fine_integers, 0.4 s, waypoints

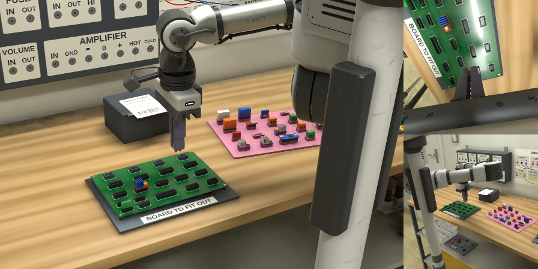R 605 -37 88, 0 -1 -100, 96 -30 0, 4. Base. Camera -144 605 628, 64 -61 -47, -68 -73 2
60541,-3681,8776,25232,18607,-20,385,0,0,0

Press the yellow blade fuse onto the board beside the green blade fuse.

59092,8062,8191,24877,19119,42,0,-11,7,0
